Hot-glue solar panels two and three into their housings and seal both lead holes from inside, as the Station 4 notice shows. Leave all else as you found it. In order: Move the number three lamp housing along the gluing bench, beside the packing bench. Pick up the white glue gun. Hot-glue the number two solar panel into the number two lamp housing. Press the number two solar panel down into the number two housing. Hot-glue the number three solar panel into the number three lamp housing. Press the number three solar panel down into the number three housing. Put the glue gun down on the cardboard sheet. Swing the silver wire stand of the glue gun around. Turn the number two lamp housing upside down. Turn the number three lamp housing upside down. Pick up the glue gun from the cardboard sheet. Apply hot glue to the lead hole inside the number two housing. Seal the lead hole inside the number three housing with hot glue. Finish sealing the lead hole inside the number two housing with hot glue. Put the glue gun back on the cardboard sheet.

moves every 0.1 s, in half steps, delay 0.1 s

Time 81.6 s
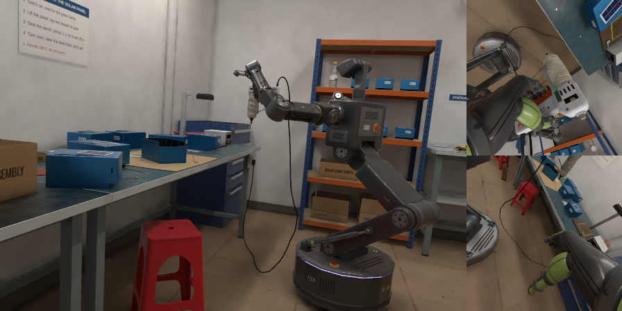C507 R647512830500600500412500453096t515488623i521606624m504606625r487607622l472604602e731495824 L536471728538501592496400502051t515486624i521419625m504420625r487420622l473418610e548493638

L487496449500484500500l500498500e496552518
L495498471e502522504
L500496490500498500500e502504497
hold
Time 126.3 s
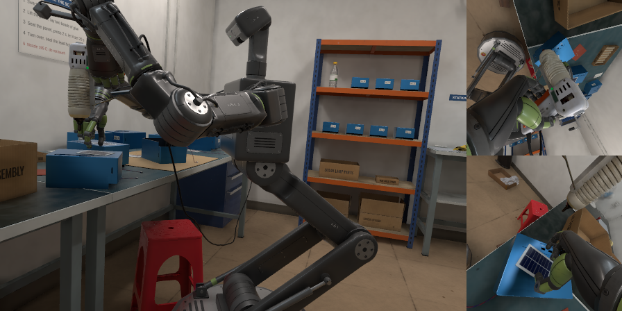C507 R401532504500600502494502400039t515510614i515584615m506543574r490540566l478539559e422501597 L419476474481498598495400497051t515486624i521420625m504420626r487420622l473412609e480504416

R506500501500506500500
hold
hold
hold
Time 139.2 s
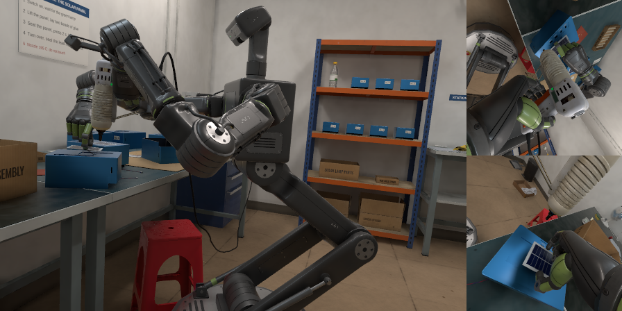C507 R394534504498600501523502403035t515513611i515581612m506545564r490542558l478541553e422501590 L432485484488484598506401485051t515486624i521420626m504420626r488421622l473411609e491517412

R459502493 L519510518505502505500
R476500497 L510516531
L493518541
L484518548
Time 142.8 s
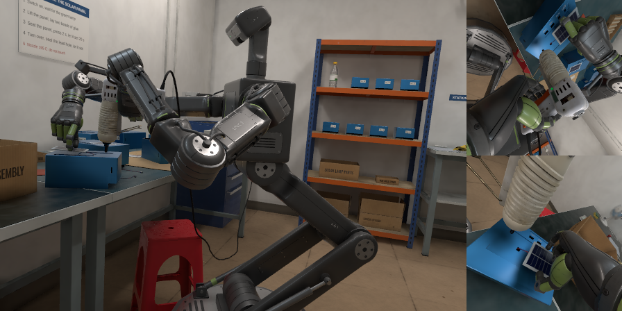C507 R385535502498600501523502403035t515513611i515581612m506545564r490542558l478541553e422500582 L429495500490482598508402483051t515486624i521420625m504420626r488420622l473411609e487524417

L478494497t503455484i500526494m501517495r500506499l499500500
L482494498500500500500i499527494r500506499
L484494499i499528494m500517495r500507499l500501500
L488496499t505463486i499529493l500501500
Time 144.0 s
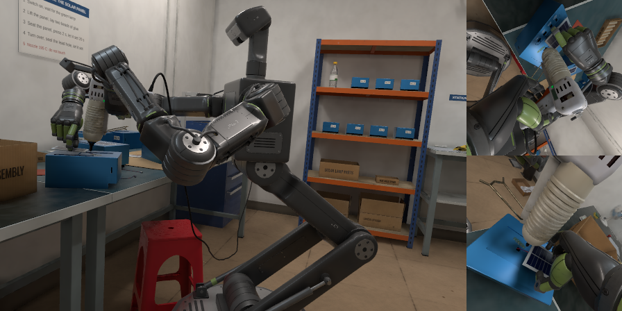C507 R385535502498600501523502403035t515513611i515581612m506545564r490542558l478541553e422500582 L422494498490482598508402483042t515478624i520420625m504424625r487427621l473415610e483523420

L517490506t501485497i500514498m501507498r500501500
L521494507t500487498i500512499
L523496507t499488498i501510499m500507498r500501500
L525498507t498488498m500506499r500501500l500499500
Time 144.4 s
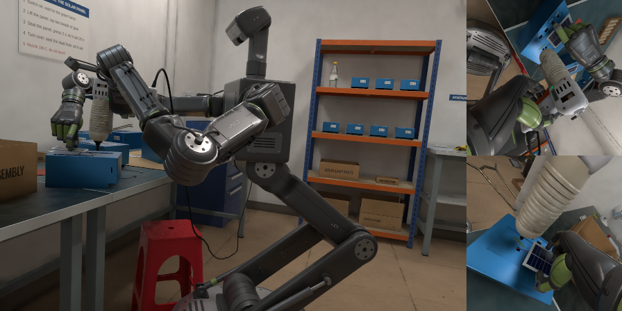C507 R385535502498600501523502403035t515513611i515581612m506545564r490542558l478541553e422500582 L425494499490482598508402483047t517483624i520420625m504422625r487425622l473415610e484523419

L524498513t498488498i500508499
L520498521t498489498
L511498525r500502499
L504500529t499489499i500507500l500499500
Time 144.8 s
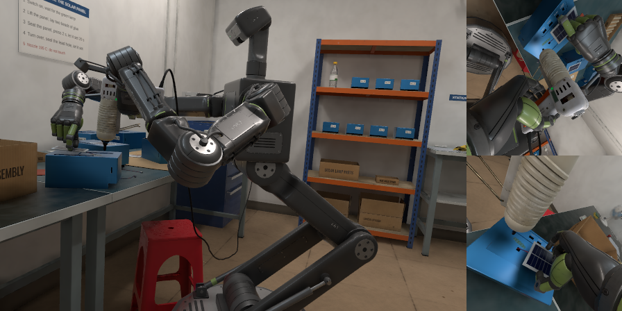C507 R385535502498600501523502403035t515513611i515581612m506545564r490542558l478541553e422500582 L429494502490482598508402483049t516485624i521420625m504422626r487423622l473414610e486524418

L498498528
L494500525t499489499r501501500
L494500519m500506499
L495500513
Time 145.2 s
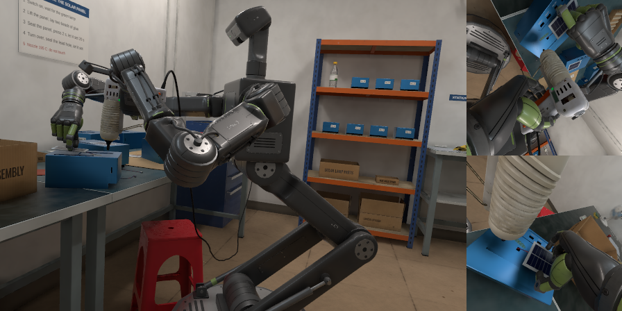C507 R385535502498600501523502403035t515513611i515581612m506545564r490542558l478541553e422500582 L429494507490482598508402483050t515486625i521420626m504422626r487422622l472413610e483524420

L498498508r500501500
Lt498490498
L502496502
hold
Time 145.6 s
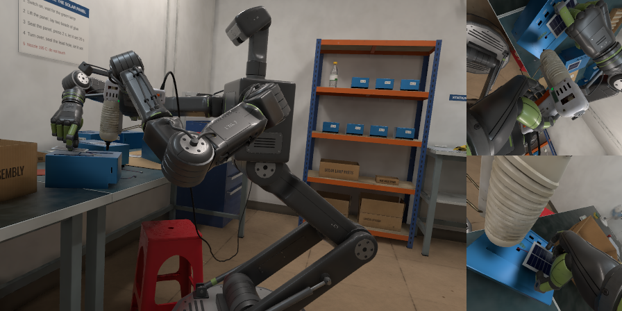C507 R385535502498600501523502403035t515513611i515581612m506545564r490542558l478541553e422500582 L428495508490482598508402483050t515486625i521420626m504421626r487421622l472413610e482524421

Lt500489499m500507498
L494496501t501476496i500513498m500510497r500504499
L484496499502500502500t503462490i500521496m500514496r500505499l500501500
L478496497t504455485i500526494m500517496r501507499
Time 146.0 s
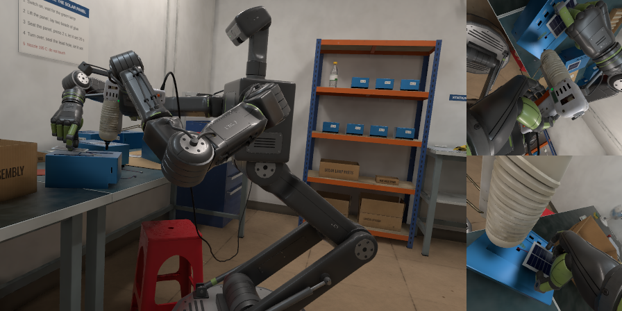C507 R385535502498600501523502403035t515513611i515581612m506545564r490542558l478541553e422500582 L427495508490482598508402483049t514485624i521420626m504421625r487421622l472413610e482524421

L478494497i499527494m500516496l500501500
L480494498t505461485i499528493m501516495r500506499l500501500
L484494499r500505499
L488496499r500505499l500501500
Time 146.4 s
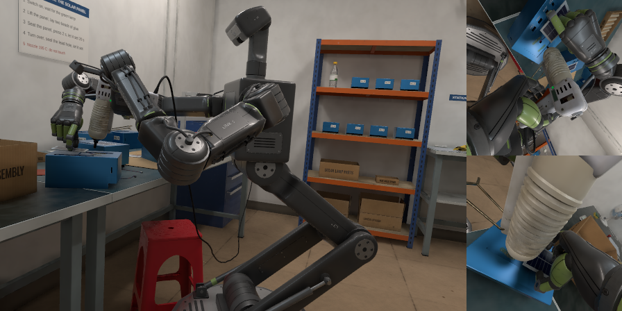C507 R385535502498600501523502403035t515513611i515581612m506545564r490542558l478541553e422500582 L422494507490482598509402482042t513479624i521421626m504423625r488426621l472414610e479524422

L492496500
L496496501
hold
hold
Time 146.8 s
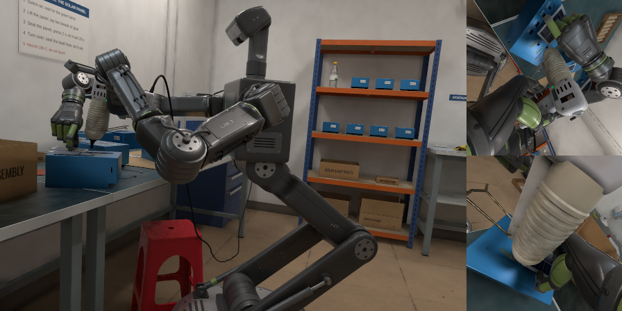C507 R385535502498600501523502403035t515513611i515581612m506545564r490542558l478541553e422500582 L420494507490482598508402482042t514479624i521421626m505424625r488427621l472416610e478524423

hold
L516480493500500500500
L531464480t504469490i500522496m500512497r500503500l500501500
L545452454500500500500t503477494i500517497m500509498r500502500
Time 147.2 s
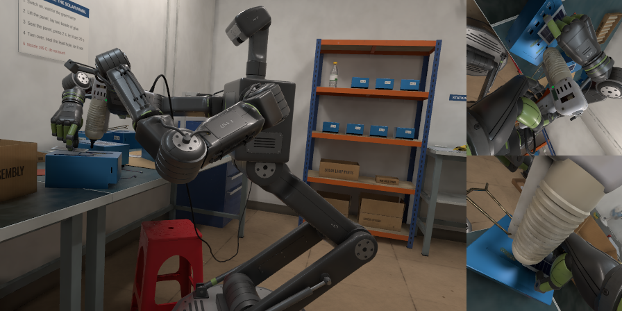C507 R385536502498600501523502403035t515513611i515581612m506545564r490542558l478541553e422500582 L421493506490482598508402482042t515479624i521421626m505424625r488427621l472416610e478523423

L551452427498500498500t502484496i500514498m499508498l500499500
L545450405498500498500t501487497i500512498m500507498r500502500l500499500
R504496501i500494498r500501499l500501499 L524452401495500495500t500487498i500511499r500502500
R509482506501500496500 L478456411488500489500t499488498i500510499m500506499r500501500l500499500
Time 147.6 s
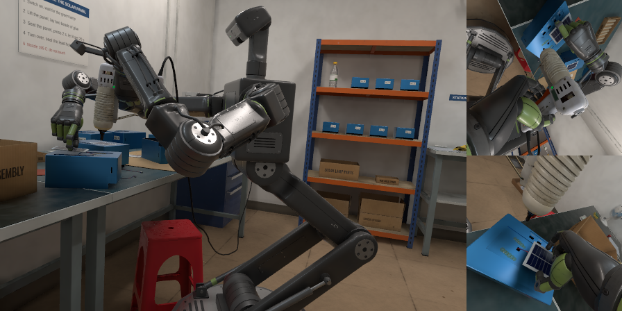C507 R385535502498600501523502403035t515513611i515581612m506545564r490542558l478541553e422500582 L430484492489483598507402484046t517483624i521420626m504423625r487425622l472415610e487518415

R518466512502502490500 L438462429483502484500t498488498i500509499
R528456514503502488500 L430472454483502484500t498488498i500508499
R539454517502500490500 L446480474486500489500r500502499l500499500
R554460516 L472488490t499489499i500507500m500506499
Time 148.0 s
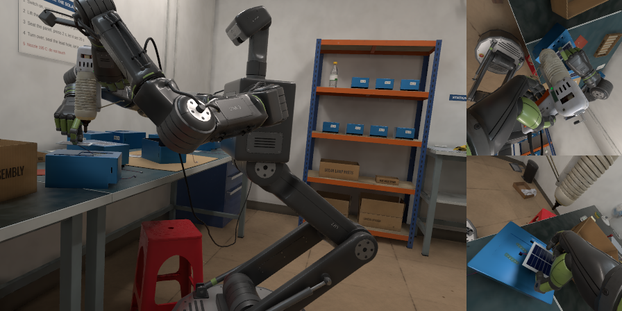C507 R389530503503600502523502403035t515512611i515580611m506545564r490543557l478542552e422498584 L421477476489495599497400494049t516485624i521421625m504422626r487423622l472414610e480506416

R558472515500500498500 Lr501502500
R548498513e501504533 Lt499489499r501501500
R531522509
R515536507 Lt498490499i500507499
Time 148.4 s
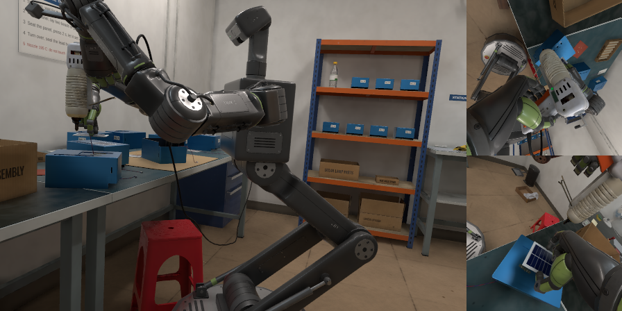C507 R399525506505600503523502403035t515512611i515580611m506545564r490543557l478542552e421498591 L418476474489498599496400497050t516486624i521420626m504421626r487422622l472413610e477503418

R503538503
R498536502
R498530502
R500518502
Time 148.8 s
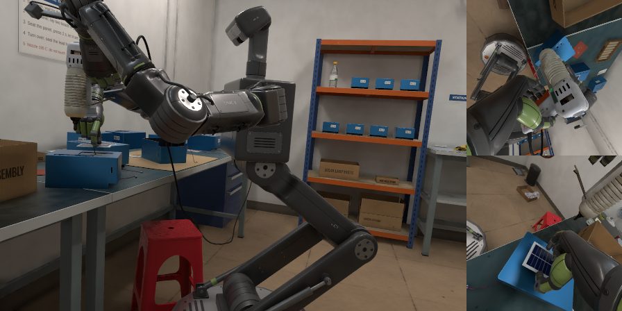C507 R401533506506600503523502403035t515512611i515580611m506545564r490543557l478542552e422502593 L418476474488498599495400497050t515486625i521421626m504421626r488422622l472413610e477503418

hold
hold
L502496500
hold
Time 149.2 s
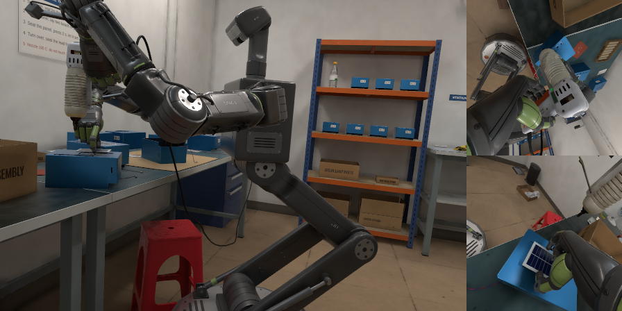C507 R400536506506600503523502403035t515512611i515580611m506545564r490543557l478542552e422504593 L418476474488498599495400497050t515486625i521421626m504421626r488422622l472413610e477503418

L502496502
hold
Ri501495499
hold
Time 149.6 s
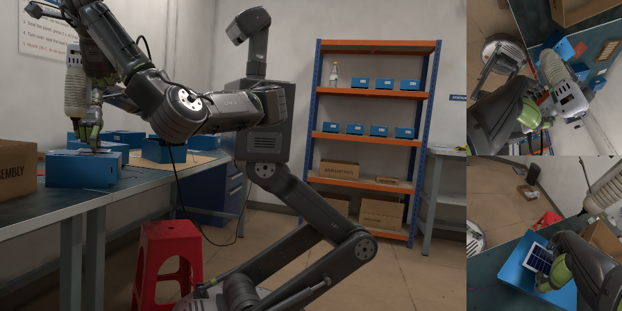C507 R400536506506600503523502403035t515512611i515580611m506545564r490543557l478542552e422504593 L418476474488498599495400497050t515486625i521421626m504421626r488422622l472413610e477503418

hold
R508502502502500502500
R514506503
R509508504502500502500
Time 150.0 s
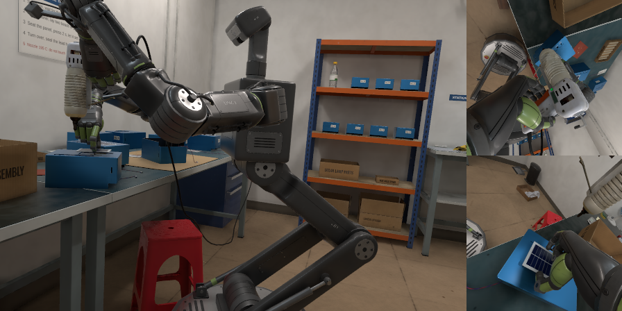C507 R401536506505600504523502403035t515512611i515580612m506545564r490543557l478542552e422504593 L418476474488498599495400497050t515486625i521421626m504421626r488422622l472413610e477503418

R503506503
R502504502
R502502500
hold
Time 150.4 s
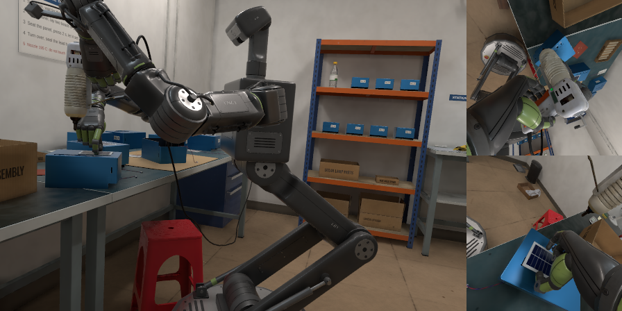C507 R402538506504600504523503403035t515512611i515580612m506545564r490543557l478542552e422504593 L418476474488498599495400497050t515486625i521421626m504421626r488422622l472413610e477503418

hold
Ri500496500
Rt500502500i500498500
Rt500499501i500501501
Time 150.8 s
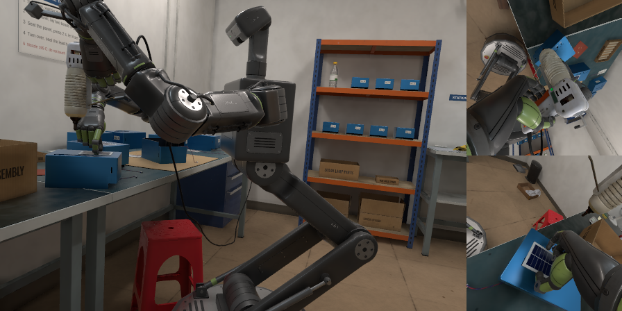C507 R402538506504600504523503403035t515512611i516580611m506545564r490543557l478542552e422504593 L418476474488498599495400497050t515486625i521421626m504421626r488422622l472413610e477503418

R502500502t500499502i500502503
Rt500499502
hold
Rt500498502 Lt500489499r500502499l501499500
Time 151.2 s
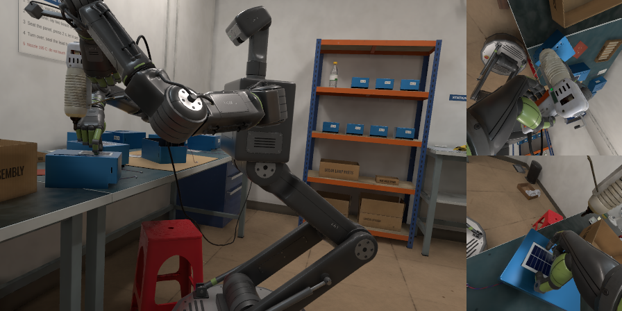C507 R402537506504600504523503403035t515512613i516579613m506545564r490543557l478542552e422504593 L418476474488498599495400497050t515486625i521421626m504421626r488422622l472413610e477503418

R502500502i500503502
R502498502t499497502i500504502
R502494502t499496501
R503492503t499496501i499505501 Lr500501500l500499500
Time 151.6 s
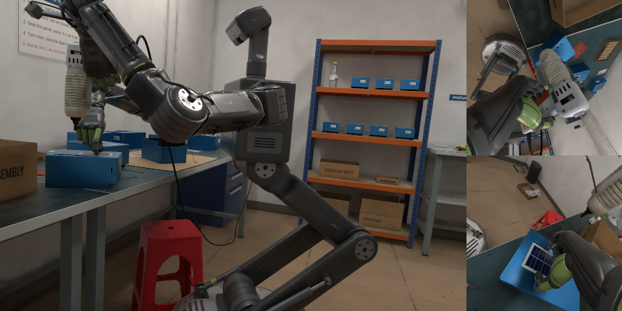C507 R402537506504600504523503403035t515512615i516580614m506545564r490543557l478542552e422504593 L418476474488498599495400497050t515486625i521421626m504421626r487422622l473412610e477503418

R503488503t500499499
R502486502t501501499i500501500m500499503r500499502l500499501
Ri500499500m500499506r500500504l501498505 Ll500499500
Rm500500506r500498506l500499504
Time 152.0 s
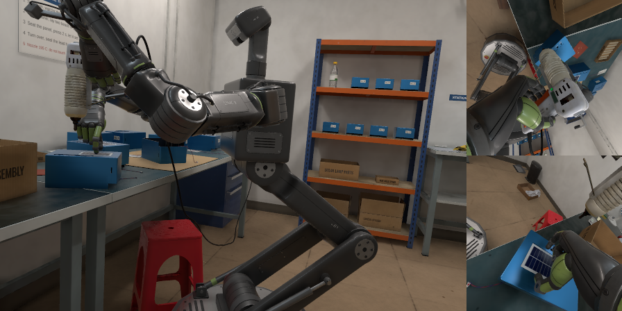C507 R402535506504600504523503403040t515509615i515584615m506544565r490543557l478542552e422503593 L418476474488498599495400497050t515486625i521420626m504421626r487421622l473411609e477503418

Rm500500506r500499504l500499502
Rt499500500m500500504l501499503
Rm500500503r500500502
Rm500500502l501499503
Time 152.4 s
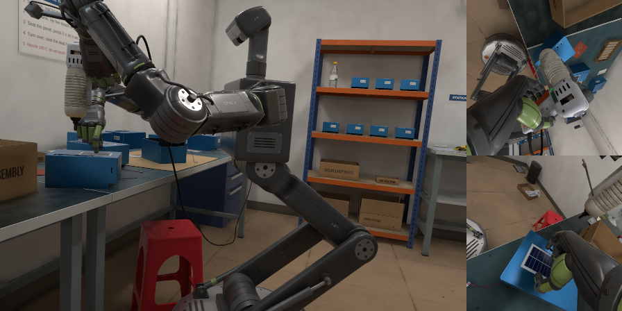C507 R402535506504600504523503403038t516510614i515583615m506544572r490541562l478540556e422503593 L418476474488498599495400497050t515486625i521420626m504421626r487421622l473411609e477503418

Rr500500502
Rr500500502l500500501
Rl500500501
Rr500499501
